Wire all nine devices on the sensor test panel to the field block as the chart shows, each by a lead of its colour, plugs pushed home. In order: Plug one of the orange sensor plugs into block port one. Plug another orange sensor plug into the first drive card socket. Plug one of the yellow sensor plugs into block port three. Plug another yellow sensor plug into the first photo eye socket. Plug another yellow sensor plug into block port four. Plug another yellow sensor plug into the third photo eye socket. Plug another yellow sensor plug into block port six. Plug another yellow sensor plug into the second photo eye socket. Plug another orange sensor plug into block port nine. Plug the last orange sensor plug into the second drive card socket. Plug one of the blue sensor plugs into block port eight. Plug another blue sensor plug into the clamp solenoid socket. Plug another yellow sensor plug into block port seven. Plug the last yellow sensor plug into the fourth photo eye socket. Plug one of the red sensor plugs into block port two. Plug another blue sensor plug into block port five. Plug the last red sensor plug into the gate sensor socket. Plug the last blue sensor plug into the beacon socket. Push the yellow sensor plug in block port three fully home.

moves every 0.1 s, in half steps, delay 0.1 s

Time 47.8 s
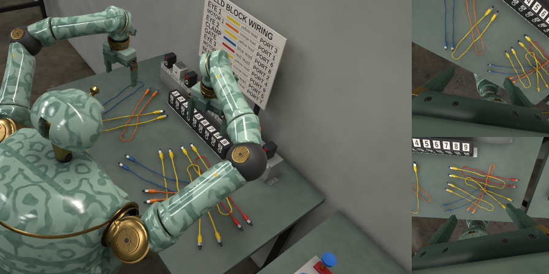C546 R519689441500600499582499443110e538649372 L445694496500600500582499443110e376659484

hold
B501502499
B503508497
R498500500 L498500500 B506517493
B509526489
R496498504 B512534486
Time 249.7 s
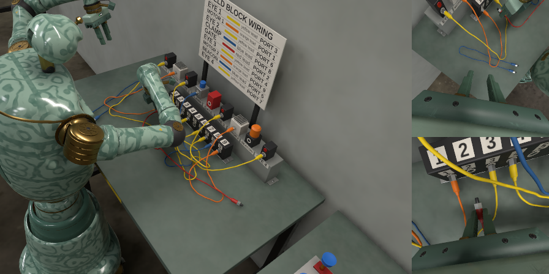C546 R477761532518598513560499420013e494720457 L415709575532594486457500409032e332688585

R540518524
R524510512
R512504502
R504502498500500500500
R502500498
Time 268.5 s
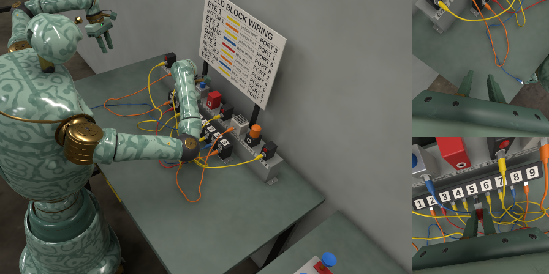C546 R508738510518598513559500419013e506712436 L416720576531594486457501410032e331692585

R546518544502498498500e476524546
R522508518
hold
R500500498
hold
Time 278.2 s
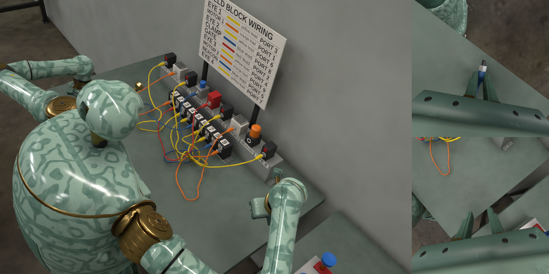C546 R563721383494594534598500518032e551710307 L398762518490597479409500541013e347697485

L594480450498406500500e512488518
L600482455498406498500
L608480461500406498500
L620476471500410498500
L628474477500416498500
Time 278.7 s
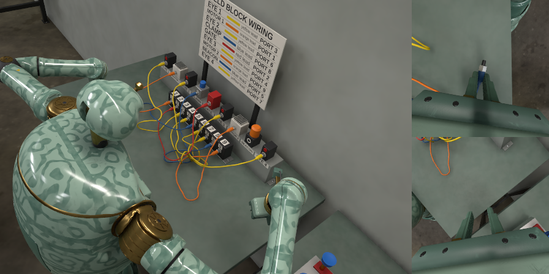C546 R563721384494594534598500518032e551710307 L424757506509597478409499458013e351694491

L634474483500426498500
L634474483500434498500
L632474475500438498500
L630472465502442498500e616502569
L624470453502444498500e624494559
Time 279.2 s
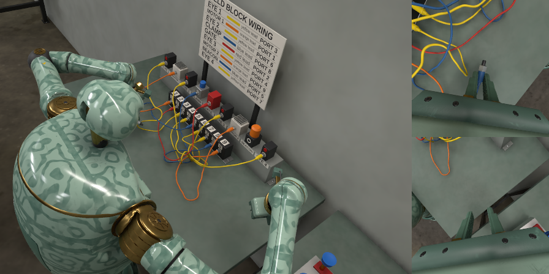C546 R564721384494594534598500518032e551710307 L459750500520597488452499412013e372695510

L616466441502446498500
L606462423500448498500
L596458412500450498500
L588454404500450498500
L586454404500450498500
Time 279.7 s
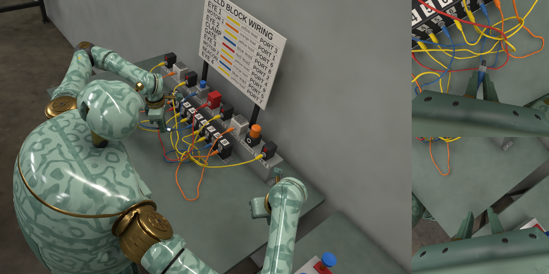C546 R564721384494594534598500518032e551710307 L487741481523597500499500400013e410690521

L594458416500452498500
L606466429500452498500
L618480447500456498500
L626496461500460496500
L630508477500466496500
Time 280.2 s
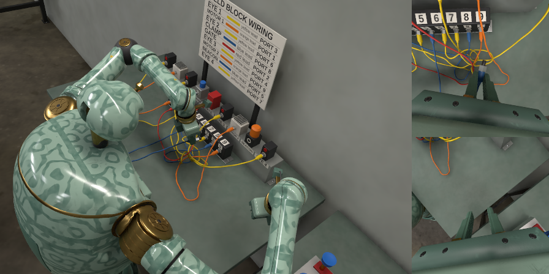C546 R564721384494594534598500518032e551710307 L515733462521597510541501409013e449675509

L630518491500470498500
L628526513500478498500
L620532531502484496500
L600532542
L574526544502496496500
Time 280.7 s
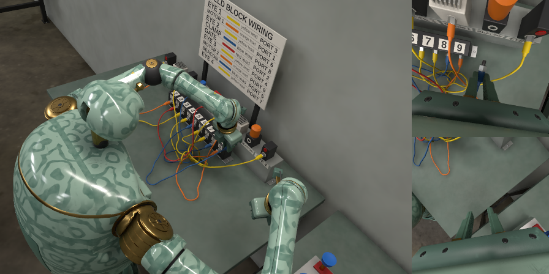C546 R564721384494594534598500518032e551710307 L549739464518597514561501420013e473680490

L540516530
hold
hold
hold
hold
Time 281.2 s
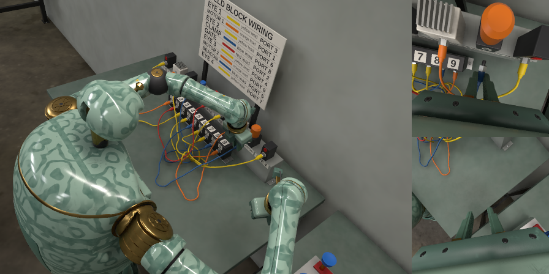C546 R564721384494594534598500518032e551710307 L556742468519597515561500421013e478686485

hold
L508496510
L516494518498498502500
L518496516
L516500512
L516500512
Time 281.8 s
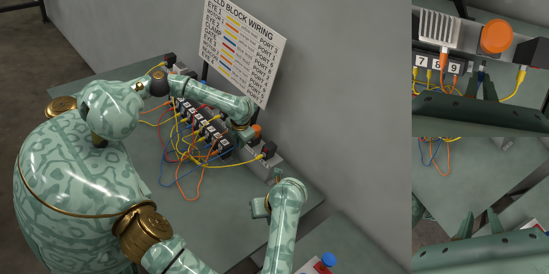C546 R564721384494594534598500518032e551710307 L558742471518597514562500421013e479687483

L516498514
L510498512
hold
hold
hold
L512498512
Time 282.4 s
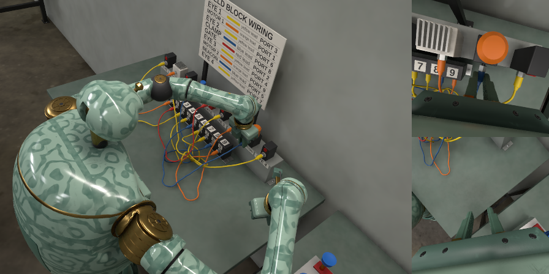C546 R563721383494594534598500518032e551710307 L562742473518598513562500421013e481688480

L518500514502498498500
L518500514
L510500510
L506500506
L500500502
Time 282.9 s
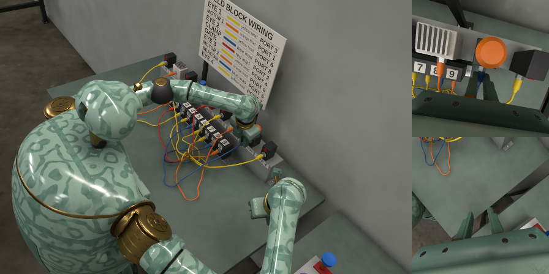C546 R563721383494594534598500518032e551710307 L563742473517598513562500422013e482689477

hold
hold
hold
L502498502500500500519
hold
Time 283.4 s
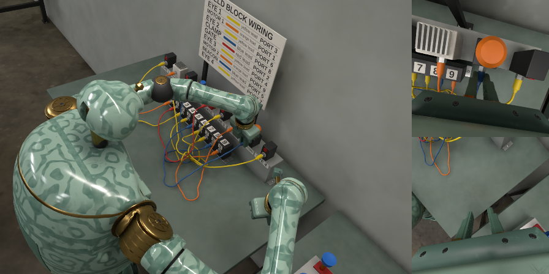C546 R563721384494594534598500518032e551710307 L563742474518597514562500422013e482688479

hold
L498500500
L486492490
L466478474
L436464474502500498500
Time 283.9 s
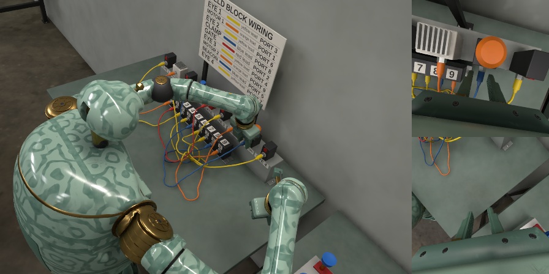C546 R564721384494594534598500518032e551710307 L562741473518597514562500422032e481688480

L406454492504500496500
L392454525504500494500
L394462561504500494500
L402470584506500494500
L408474592506500492500
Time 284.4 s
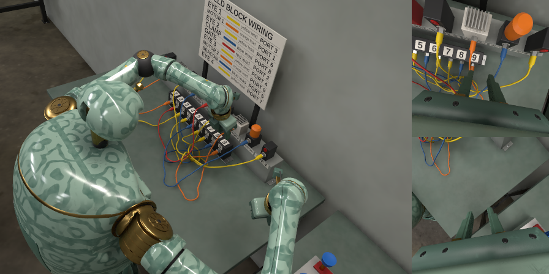C546 R564721384494594534598500518032e551710307 L539731476523596518562500422032e462677500

L408474594508500492500
L408474596508500492500
L408474596508500492500
L408474596508500492500
L408474596508500492500
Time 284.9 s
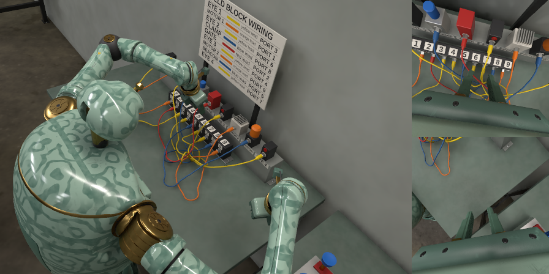C546 R564721384494594534598500518032e551710307 L515724501532591525562500421032e431677517

L408474598508500492500
L408474596508500492500
L408474596508500492500
L416478590508500492500
L428482576506500494500
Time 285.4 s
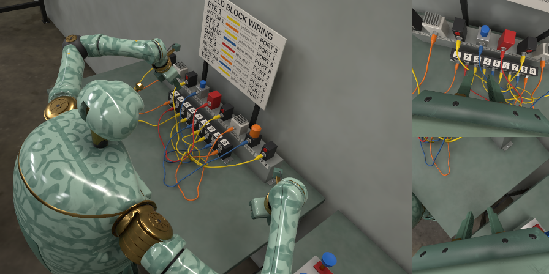C546 R564721384494594534598500518032e551710307 L491717526540586531561500421032e399684519

L450486552504500496500
L478492522
hold
hold
hold
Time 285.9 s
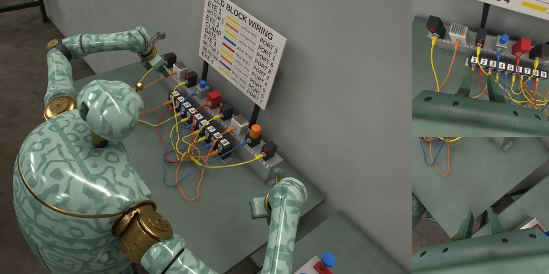C546 R564721384494594534598500518032e551710307 L481714538543584533561500421032e387688516

hold
L494524482498500504494
L490552462492500510500
L486576448488500516500
L484588438486500518500e508502504
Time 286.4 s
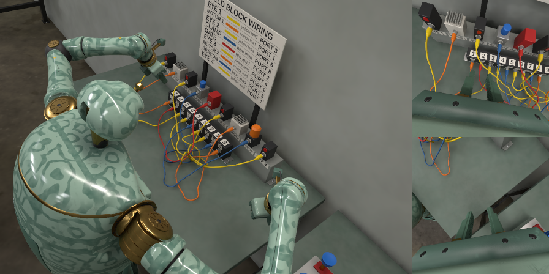C546 R564721384494594534598500518032e551710307 L480720534540586531561500421026e387689516

L484596432484500520500e514506504
L486596434484500520500
L500604448484500520500
L516604472488500516500
L542596506492500510500
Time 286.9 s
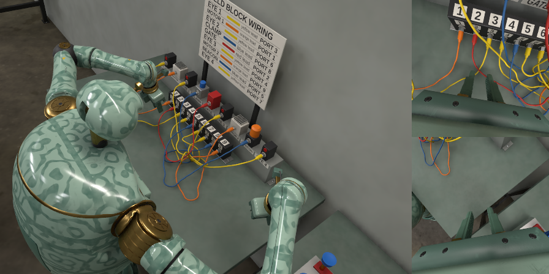C546 R563721384494594534598500518032e551710307 L477746518524595519561500421026e392692518

L560580536
L568552550
L564528550
L554510542
L538500532e538496500
